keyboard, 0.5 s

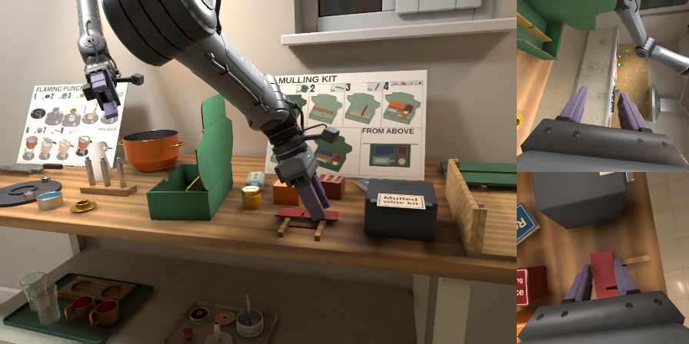R 105 306 710, 39 91 -12, -31 0 -95, 40. L -349 83 867, 36 25 -90, -11 -95 -30, 56. Base. Camera 336, -2 30 95, 100 6 0

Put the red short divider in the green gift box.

R> a1 r19 s1 x5 L> d10 f7 s10 i4 e2 j2 x4
